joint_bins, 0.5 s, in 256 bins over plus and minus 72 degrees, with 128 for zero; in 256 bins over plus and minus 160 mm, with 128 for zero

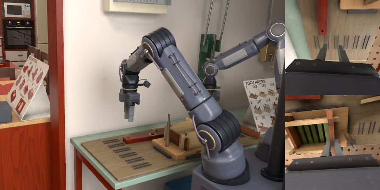R joints -15 28 11 107 -28 57 44, 409 -85 951, 0 0 -100, -1 -100 0, 11. L joints 6 35 8 82 -27 66 -83, 535 255 954, 0 0 -100, -100 10 0, 33. Torso joints 500. Base. Camera -591 919 1402, 81 -53 -25, -53 -84 5

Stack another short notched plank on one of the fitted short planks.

128 130 127 130 126 124 129 0 128 128 128 128 128 128 128 76 128 128 128 128
